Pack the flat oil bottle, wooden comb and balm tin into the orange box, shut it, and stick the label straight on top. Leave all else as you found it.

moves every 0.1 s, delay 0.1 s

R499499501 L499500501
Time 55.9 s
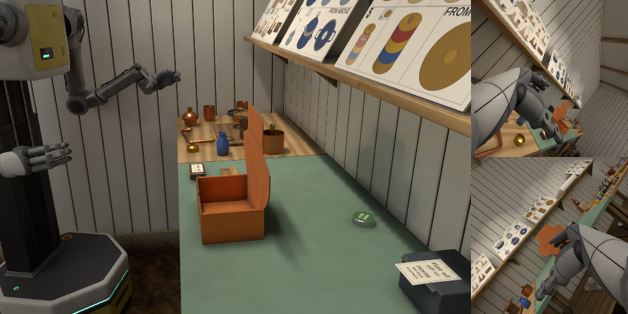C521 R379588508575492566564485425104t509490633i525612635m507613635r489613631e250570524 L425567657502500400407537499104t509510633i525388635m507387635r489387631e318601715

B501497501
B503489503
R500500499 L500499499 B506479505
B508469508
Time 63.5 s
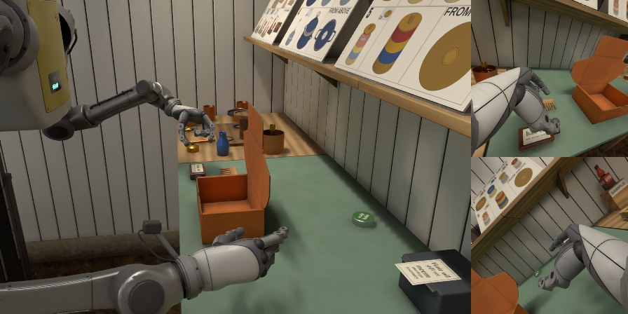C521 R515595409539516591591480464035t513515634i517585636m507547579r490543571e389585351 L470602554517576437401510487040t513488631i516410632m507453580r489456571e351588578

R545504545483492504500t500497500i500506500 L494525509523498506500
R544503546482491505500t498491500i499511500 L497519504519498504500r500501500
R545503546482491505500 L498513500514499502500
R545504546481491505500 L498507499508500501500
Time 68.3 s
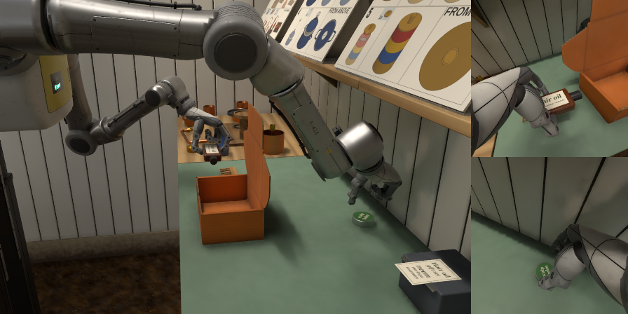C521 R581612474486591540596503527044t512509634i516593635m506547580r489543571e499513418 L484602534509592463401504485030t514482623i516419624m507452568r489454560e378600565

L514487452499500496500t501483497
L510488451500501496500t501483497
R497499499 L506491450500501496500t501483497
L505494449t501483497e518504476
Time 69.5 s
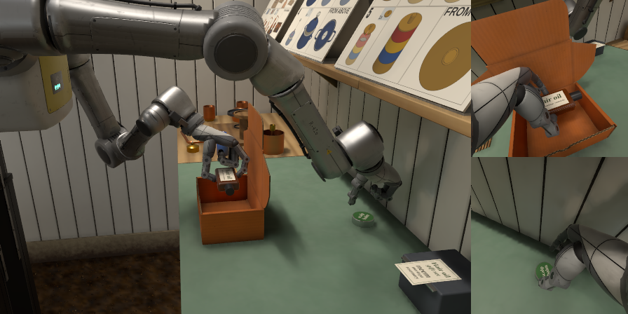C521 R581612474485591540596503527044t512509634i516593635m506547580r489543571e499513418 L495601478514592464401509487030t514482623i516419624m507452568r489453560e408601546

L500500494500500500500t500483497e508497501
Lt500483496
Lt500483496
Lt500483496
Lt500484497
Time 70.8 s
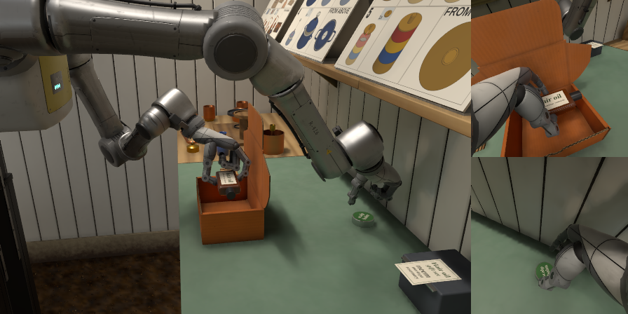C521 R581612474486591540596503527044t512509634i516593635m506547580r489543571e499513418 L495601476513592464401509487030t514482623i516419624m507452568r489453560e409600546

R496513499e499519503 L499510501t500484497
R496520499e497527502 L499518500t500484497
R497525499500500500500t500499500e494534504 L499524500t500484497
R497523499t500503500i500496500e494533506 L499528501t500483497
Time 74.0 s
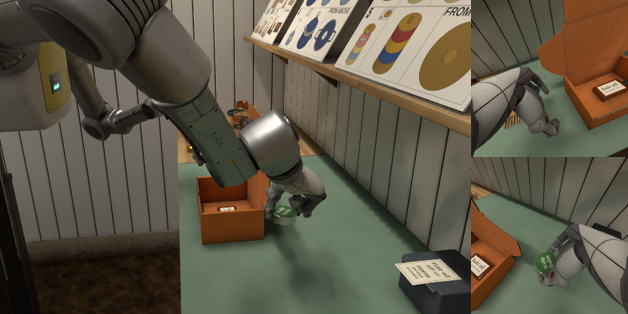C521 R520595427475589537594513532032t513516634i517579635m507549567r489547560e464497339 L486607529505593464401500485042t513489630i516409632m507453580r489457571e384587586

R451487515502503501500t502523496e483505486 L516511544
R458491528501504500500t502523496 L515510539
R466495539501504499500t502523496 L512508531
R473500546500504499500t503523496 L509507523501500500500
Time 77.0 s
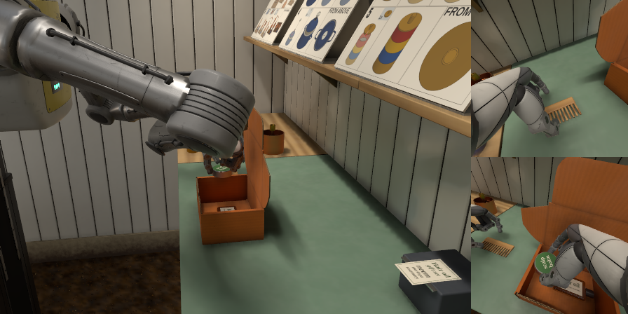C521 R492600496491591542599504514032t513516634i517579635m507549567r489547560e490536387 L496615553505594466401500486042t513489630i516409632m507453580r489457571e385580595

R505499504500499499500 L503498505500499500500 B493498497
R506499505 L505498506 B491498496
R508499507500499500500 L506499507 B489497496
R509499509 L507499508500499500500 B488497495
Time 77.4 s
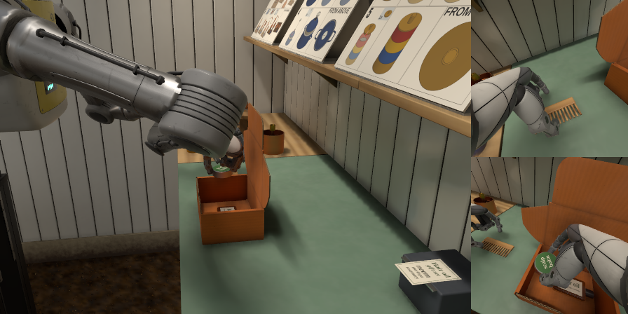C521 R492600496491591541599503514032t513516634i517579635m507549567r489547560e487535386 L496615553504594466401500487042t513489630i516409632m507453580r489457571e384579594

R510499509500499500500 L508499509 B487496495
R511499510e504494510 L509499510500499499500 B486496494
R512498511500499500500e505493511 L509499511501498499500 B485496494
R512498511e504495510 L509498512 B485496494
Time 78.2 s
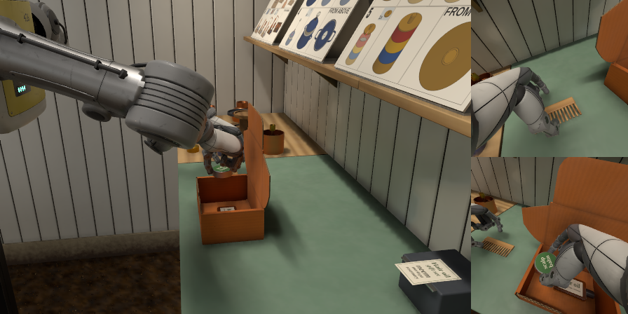C521 R492600496491591541599503514032t513516634i517579635m507549567r489547560e475532385 L496615553504594466401500486042t513489630i516409632m507453580r489457571e383576590

R510498509500499500500 L508498509 B487496494
R509499509 L507499508501499500500 B488496495
R508499507 L506499507 B489497496
R506499505500499500500 L505499506500499499500 B491498496
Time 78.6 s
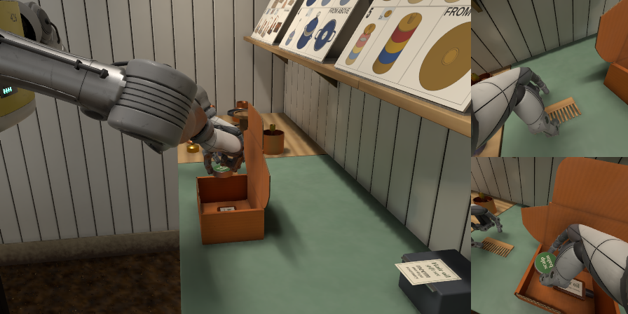C521 R492600496491591541599504514032t513516634i517579635m507549567r489547560e470532385 L496615552504594466401499487042t513489630i516409632m507453580r489457571e382575588

R505499504 L504498505500499499500 B493498497
R504499503e502497505 L503499503 B494498498
R503498501e502496505 L502499502
R500498500 B499500499
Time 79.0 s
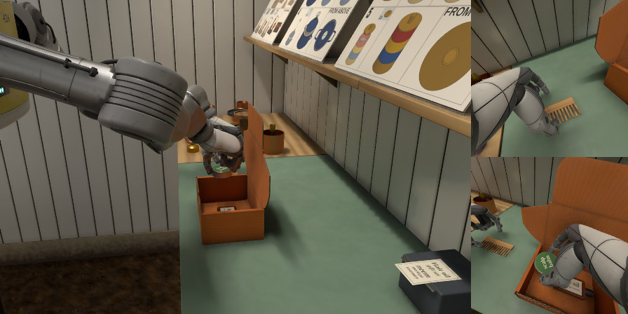C521 R492600495491591541599504514032t513516634i517579635m507549567r489547560e468530385 L495615552505594466401500486042t513489630i516409632m507453580r489457571e382575587

hold
hold
hold
hold
R499506499t505521497i501479495 L499506499
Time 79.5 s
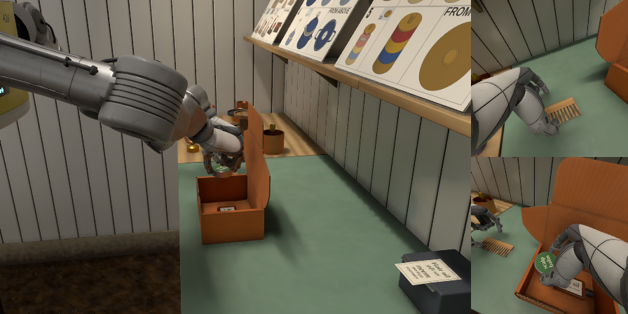C521 R492600496491591541599504514032t513516634i517579635m507549567r489547560e468530385 L496615552505594466401500486042t513489630i516409632m507453580r489457571e382574588

R500514499t505520497i501480495 L499514500
R500521499t505520498i501481496 L498519500
R500526499t505519497e495518504 L498520500500499500500
R499530499t505519497i502482496e493522504 L498516499
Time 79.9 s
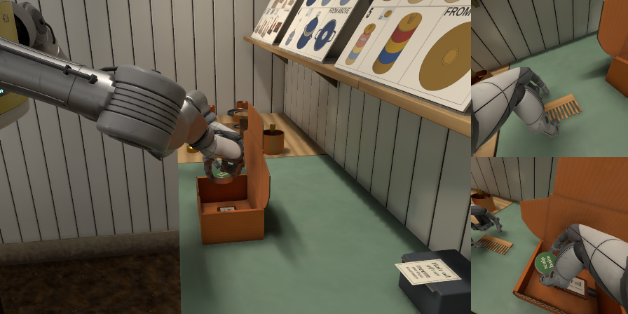C521 R492607496491591541599504514032t513516634i515579635m507549567r489547560e466537386 L495622553505594466401500486042t513489630i516409632m507453580r489457571e381577585

R500529499t505519497i503482496e492523504 L498511499t500498498i500502498
R500527498t505518497e492521503 L498506500t501495495i500505495
R500523498t504514499i502486498e493518503 L499503500i500505495
R500517499t501505500i500495500e495513503 L500501499t501496495i500504495
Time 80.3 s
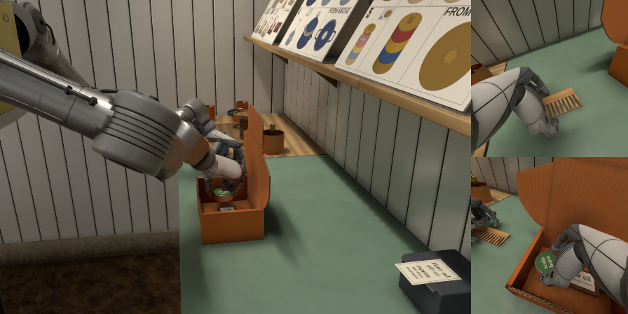C521 R493620495491591541599504514032t513516634i516580635m507549567r489547560e463545388 L495627553505594466401500486036t513485626i516413628m507453580r489457571e380578584

R500511499t500499500i499500500e497509503 L499501499t501497497i500504496
R499505499501500499500i500500499e498505501 L499501499i501505498
Rt500499500i500500499 L499502499t500498499i500505499
Ri500501500 L499502499t500498500i500505500
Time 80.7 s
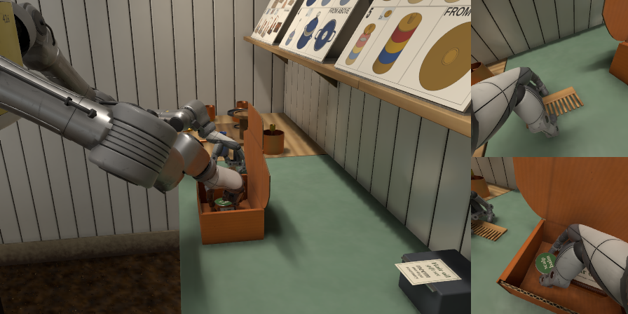C521 R493625495491591541599503514035t513514634i515581635m507549567r489547560e462548388 L495628553505594466401500486030t514482623i517419624m507453580r489457571e380579584

R500497499t500498500i500503500 L499502499t500497502i501503499
R500494499t499496500i500507500m500499504r500499503 Lt500496503i501504499m500500498r500500498
R500489499t500497500i501506500m500498507r500499506 Lt500495502m500500497r500500497
R500484499t500499500m500498508r500499506 Lt500495500i500505499m500500496r500500497
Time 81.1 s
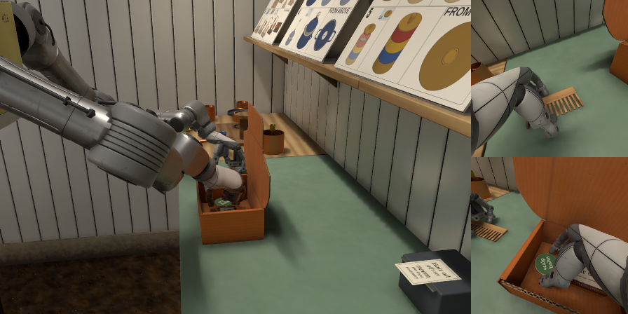C521 R493623495491590542599503514040t512511634i515587635m507548570r489546562e462547387 L495628553505594466401500486029t514482624i517421623m507453579r489457570e380579584

R500479499t500502500m500500507r500499506 L499502498t500495498m500500497r500499498
R499470500m500500505r500498505e508479498 L499498498
R499462499t500501500i500498500m500500504e510472497 L499492498
R498456496501497498500t500503500i500494500r500499502e509469490 L498483498501498500500
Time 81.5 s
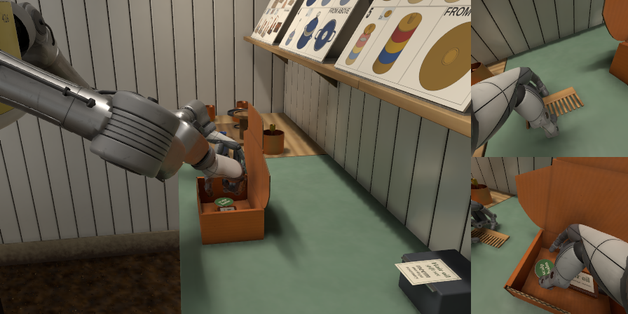C521 R493612495492590542599503514040t512512634i516588635m507547579r489544570e465538386 L495627553505594466401500486029t514482623i517421623m507453575r489456567e380578584

R496452492503494496500t501506500i500491500e506470482 L497476496501496500500t501493499i501506499m500500499r500500498
R495451488505494494500t501509500i500490500e502475476 L494471486502494499500
R495451485506496493500t501508500i500490500e499478473 L491469475502492499500t501492498i501508498m500500497r500499497
R497451483506498493500t501508500i500495500e497480473 L488470465501494499500t501491499i501509498
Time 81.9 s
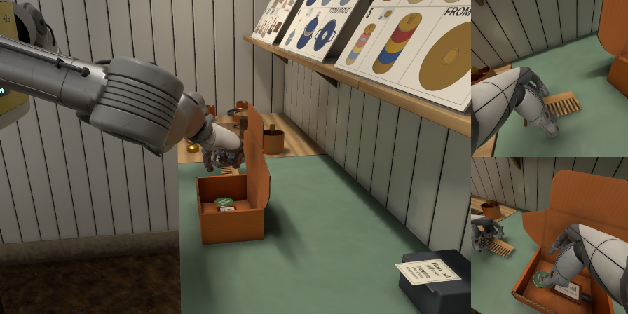C521 R492592492495589546598495520027t513519634i516578635m507547580r489543571e466527376 L494617549508594468402501479029t514481623i517420624m507453574r489456565e379580582

R499451482505500493500t501508500i500495500e496480474 L487471459501497498500t501490498i501510497m500500497r500499498
R501453482505501493500t500502500i500499500e495481475 L488474456500500498500t501489498m500499498
R505453482505501493500t500503499i501493499m500501499r500500499e495477478 L489476454499502498500t501488498i502511497m500499498r500500498
R510454482504501493500t500501500i500499500m500501500r500501500 L492478452498504499500t501487497i502512496m500499498
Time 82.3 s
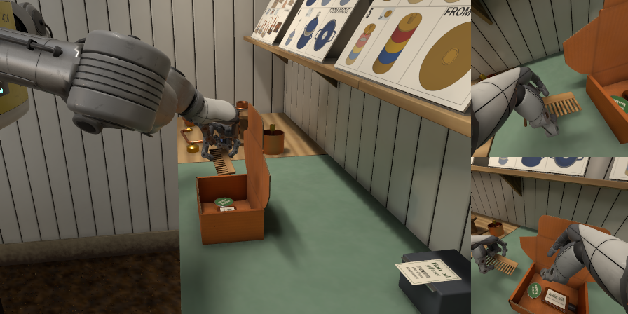C521 R492571485505585552597483519018t514526634i516573635m507547580r489543571e464518365 L489605532512594469403504475029t514481623i517420624m507452571r489454563e380585576

R515457483503502493500t501504500i500498500r500501500 L495481451498506499500t501487497i502513496r500499498
R522463486502502494500r500500501 L500486450499507500500
R527469489501503494500t500503499i500496499r500499500e498479493 L505491449499506500500
R528477492500503495500t500509498i501489498m500500497r500500497e500483498 L510498449499505501500
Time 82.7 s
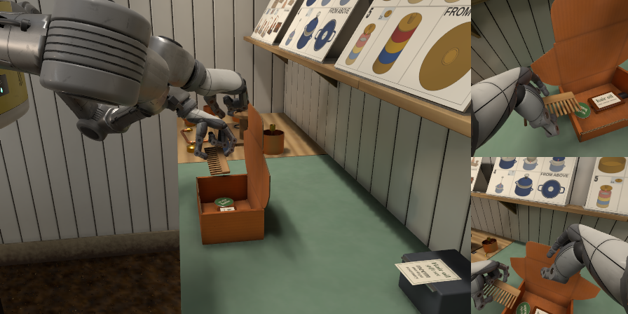C521 R501554478515582555595473516013t515529634i516570635m507547580r489544572e462508359 L487598511511594466402505482029t514481623i517420624m507451569r489453561e390588567

R525486495499502497500t500499500i500501500m499500500r500500499 L512503451499504502500
R519492497499502498500t500504500i500498500m499500500 L512506453
R512496499500501498500t499497501i499506501m500500502r500500502 L511508457500501502500
R506497500 L509507463e522503474
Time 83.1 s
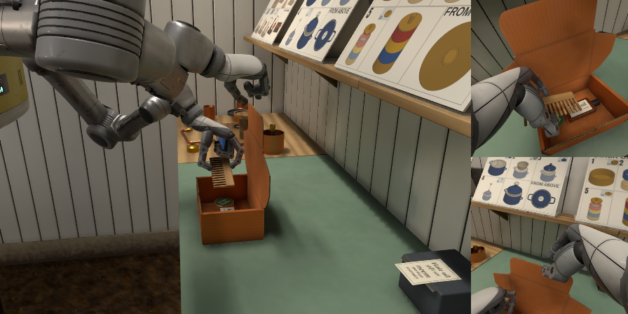C521 R511548476520582553594469513007t516533633i517566635m506547579r489543570e462506359 L492601490507594465401502487029t514481623i517420624m507451569r489453561e401591553

L507505470501500501500
L505504478
L503502485
L501501493t501487497m500500499
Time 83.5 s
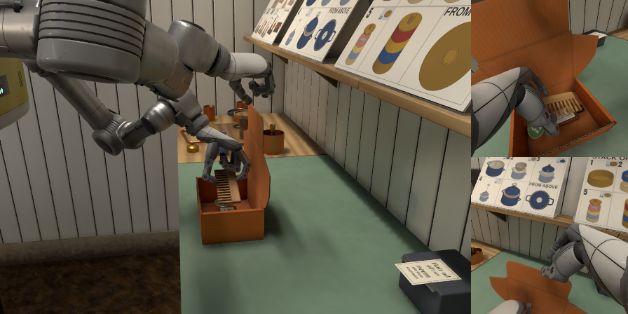C521 R512548476521582554594468513012t515531634i516570635m507547580r489544571e462506359 L495603478505594466401500487029t514481623i517420624m507451569r489453561e406591545

hold
hold
hold
hold
R498499501
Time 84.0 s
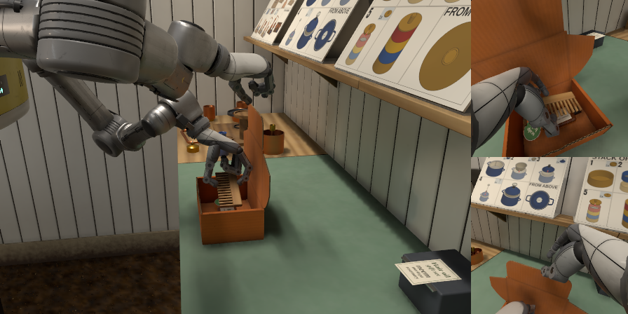C521 R512548476521582554594468513012t515531634i516570635m507547580r489544571e462506359 L495604477505594466401501487029t514481623i517420624m507451568r489453561e406591545

L498499501
hold
L499499501
hold
hold
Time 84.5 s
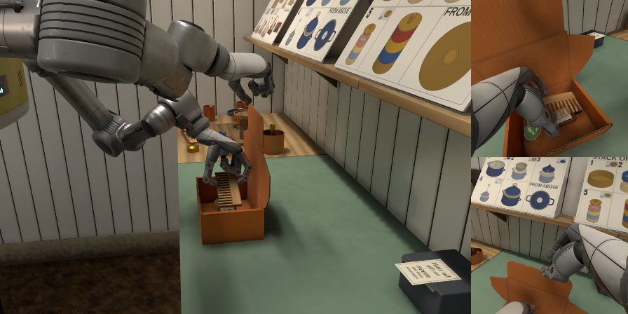C521 R512548476521582554594468513012t515531634i516570635m507547580r489544571e462506359 L495604477505594466401501487029t514481623i517420624m507451568r489453561e406592545

L499506501t502480495i502519493
L499514501t503473492i504525490
L499522501t503473492
L498526500500499500500t503473492
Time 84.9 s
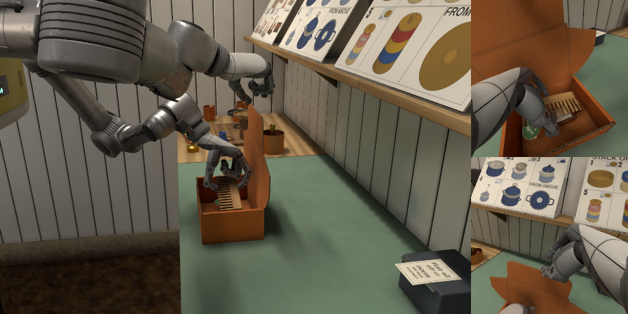C521 R512548476521582554594468513012t515531634i516570635m507547580r489544571e462506359 L495609478505594466401500487029t514481623i517420624m507451568r489453561e403593545

L498526500t503473492i504526490
L499522500500500500500t502479495i503520493
L499517500t501493499i501507498e497501501
R499501501 L499512500t500501500i501500500
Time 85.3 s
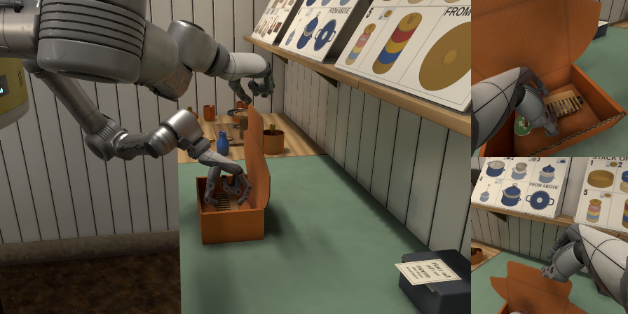C521 R512548476521582554594468513012t515531634i516570635m507547580r489544571e462506359 L495619478505594466401500487029t514481623i517420624m507451568r489453561e400595545

R499507501 L499505501t500501501i500499500
R499513501 Lt500502502i500498500
R500519501500500501500e501512503
R500521501t500501500i500499500 Lt499503504i499496501
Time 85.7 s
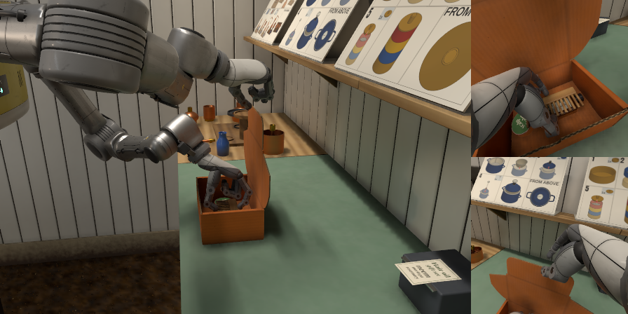C521 R512554477520582554594468513012t515531634i516570635m507547580r489544571e463510360 L495621478505594466401500486032t514483625i517419624m507451568r489453561e399595545

R500518501t500504500i500496500 L499495500t498506506i499490507m500501503r500501503
R499512501 L499489500t498509505m500501506r500501506
R499505500t500504500i500496500 L499482500t499504502i500496504m500500506r500501506
R499501500t500503500i500496500 L499477500t500498498i500504498m500501509r500502508
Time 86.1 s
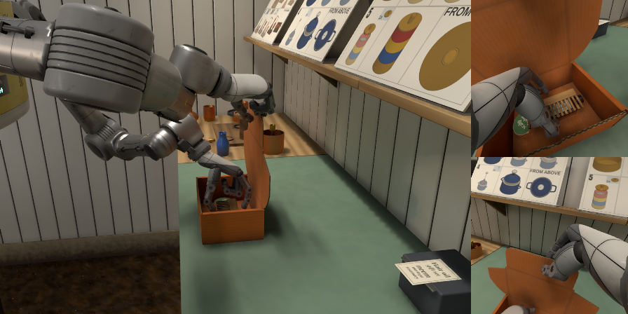C521 R513560477520582554594469513006t516535634i517566635m507547580r489544571e462514360 L495617478505594466401500486044t512491631i516409631m507452573r489455566e400594545

Rt500503500i500496500 L498470502t503488491i501508493
Rt501503500i501496500 L497464506499500500500t503487492i501509494m500500504r500501503
Rt501503500i501496500 L492470522496499499500t502490494i501509496
R499499501t500503500i500496500 L486478539493498498500t501495498i501510499e481497532
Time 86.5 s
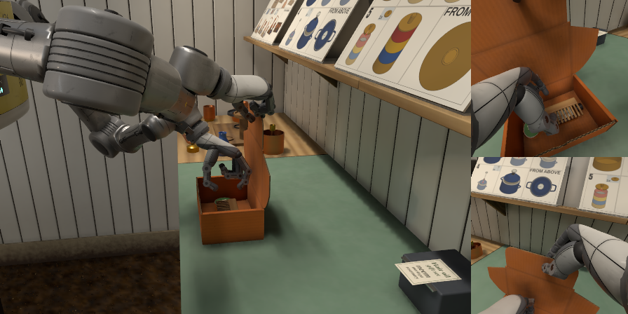C521 R513560477520582554594469513000t517539634i518561635m507547580r489544571e462515360 L494604482506593464401501485025t515477622i517420624m507453580r489456571e402592548

R502501502500500495500t500503500i500496500 L484486549490498498500i500505500
R507502503501500489500t500503500i500495500 L487489552488497498500t500498500i500505500
R511505502502500489500t500499500i501497500e498521502 L491491553486496498500t500497500
R512507501502500491500t501512496i503486494m500500498r500500498 L495491552485496497500i500503500
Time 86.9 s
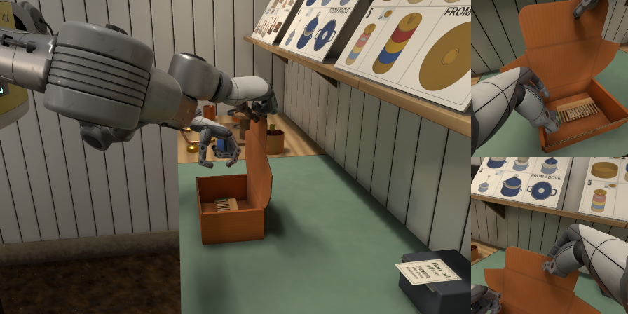C521 R516560478529579555590458513000t517540634i517560637m507547580r489544571e462520361 L489598503511585449402501481018t516474622i518428624m507453580r489456571e387591564

R509509501502501491500t503526489i506472486m500500496r500500497 L501490552485496497500t500496500
R506511501502501489500t505535483i507465479r500500497 L508489550484496497500t500499500i500502499
R501511500502500488500t504533483i506468481m500500497r500500497 L517488544484496497500t500493499i501509497m500500498r500500498
R495512498502500489500t504532484m500500497r500500497 L523487535486496496500t500498500i500501500m500500501r500501500
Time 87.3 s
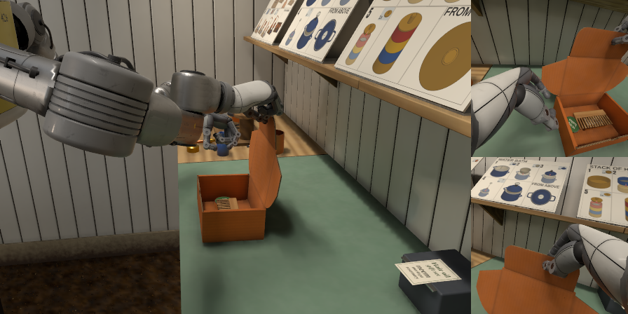C521 R519562478541572556582445512000t517543633i518556635m507548576r489544568e460529361 L493593523517570431403499476012t516470622i518431623m507453579r489456571e379586575

R488511497502500491500t504531485i507468481m500500497r500500497e492524498 L526487523490497497500t500495499i500503499m500501500r500500499
R482510496502500493500t503530485m500500497r500501497e493518497 L525490512494498498500t500501501i500496502m500500501r500500501
R479509496502500495500t503529485i507467480m500500497r500501497 L520492504497499498500i500497501
R479510496501500496500t503529485m500500497r500501497 L513494500
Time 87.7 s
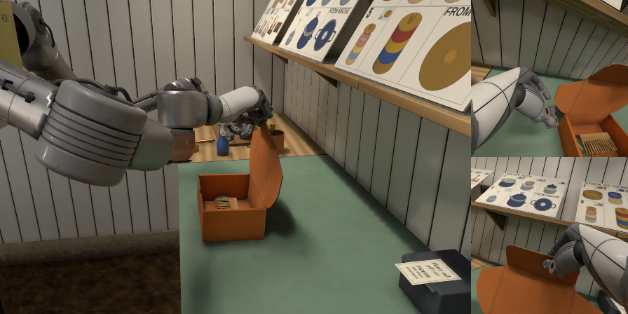C521 R513563477549566557575435510000t518544633i518557635m507548572r489545564e458536360 L504589530521561424404500473010t517468622i518430624m507453580r489457571e384584577

R479510496t503529485i507468481m500500497r500501497 L507496499
R480510496500500499500t503529485i507468481m500500497
R481510497t503530485m500501497e495509497
R482511497500500502500t503531485e497505498
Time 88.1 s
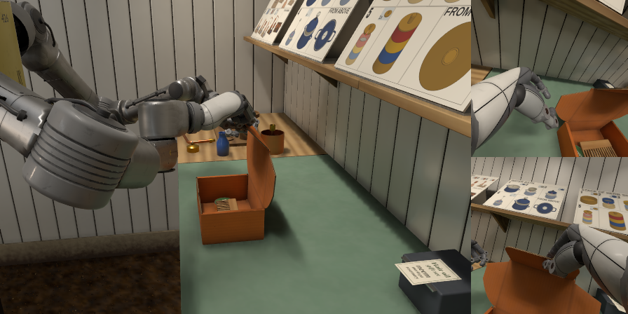C521 R505566476551564557573433510000t517543633i518555634m507548568r489546561e455541358 L506588530521561424404500473012t516469622i518429624m507453580r489457571e386583576

R482512497500500503500t503531484e496506496
R483512497499500504500t503525489i505476488e496507498 L499500499499500500500
R488511498t501509497i501492497e498504499
R493510498499500503500t500501499i500501500e499502499
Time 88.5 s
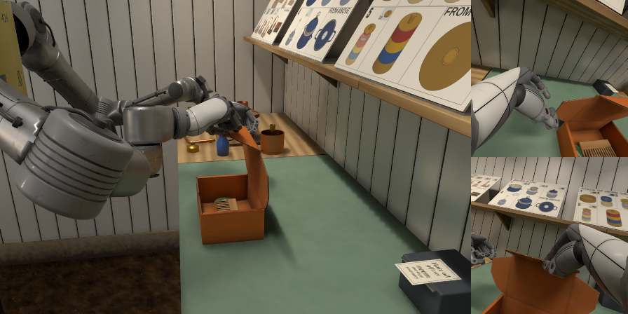C521 R498569475549566557575435510000t517540634i518555634m507549568r489546561e453543357 L506588530521561424404500473012t516469622i518429624m507453580r489457571e386584576

R496509499499500503500t500501499i500502500
R497509499499500504500t501503499i500501500
R496508499499500504500t501502499i500499500
R495509498499500504500t500500499i500501500
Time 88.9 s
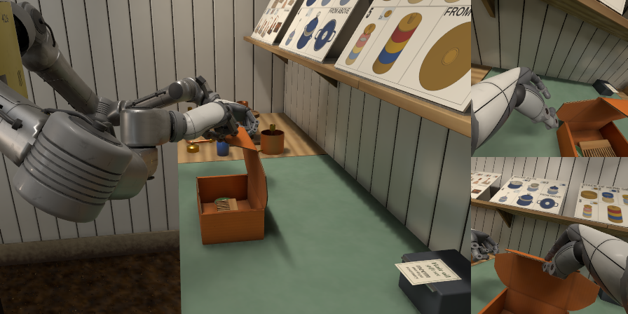C521 R496571475547568557578438510000t517538634i518559635m507549568r489546561e453543357 L506588530521561424404500473012t516469622i518429624m507453580r489457571e386584576

R495510499499500505500t500496499i499506499m500500502r500499503
R495511499499500505500t500499500i499503499m500501504r500498505
R495511499499500505500t499497500i498505499m500499507r500499506 L500499500
R496511498499500505500t499495501i498505500m500499504r500499506
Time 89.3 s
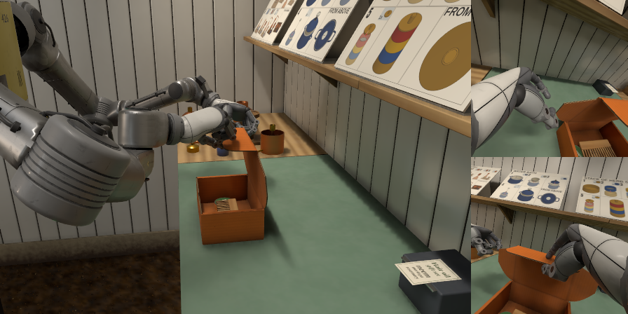C521 R494575475542571557581443511008t516534634i517568635m507549572r489544565e452545357 L506588530521561424404500473012t516469622i518429624m507453580r489457571e386584576

R498512498499500506500t499492500i498508499m500497505r500499505
R500514498499500506500t499495500i498505500m500498504e501499502
R502515499499500505500i499505500m500500505r500500502
R503514500m500500502r500500501
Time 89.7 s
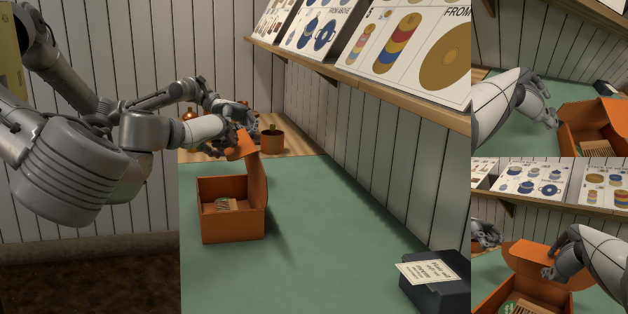C521 R494580475537574556585448512018t515528634i516577635m507546578r489544571e452545357 L506588530521561424404500473012t516469622i518429624m507453580r489457571e386583576

R498503499m499501502
R492490497i500498500
R489480496i500497500e504487497
R489475494i500496500m500500501e505482496
